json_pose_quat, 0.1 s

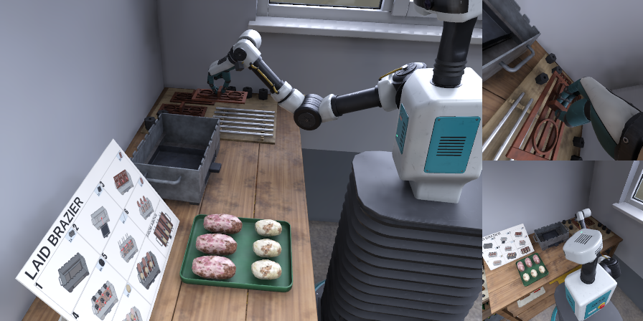R 648 -399 973, 0 -24 -97, 100 2 0, 7, tips 15 35 124, 24 57 125, 6 57 125, -10 42 56, -22 42 50. Base. Camera 399 898 1561, 10 -82 -57, -99 -14 3
{"arm": {"position": [0.648, -0.399, 0.973], "rotation": [0.088, 0.696, 0.707, -0.086], "gripper": 0.007, "thumb": [0.015, 0.035, 0.124], "index": [0.024, 0.057, 0.125], "middle": [0.006, 0.057, 0.125], "ring": [-0.010, 0.042, 0.056], "little": [-0.022, 0.042, 0.050]}, "base": [0.000, 0.000, 0.000]}

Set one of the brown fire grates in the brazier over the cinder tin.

{"arm": {"position": [0.668, -0.341, 0.987], "rotation": [0.087, 0.699, 0.705, -0.086], "gripper": 0.000, "thumb": [0.016, 0.050, 0.119], "index": [0.023, 0.050, 0.123], "middle": [0.006, 0.050, 0.122], "ring": [-0.011, 0.043, 0.056], "little": [-0.022, 0.041, 0.051]}}
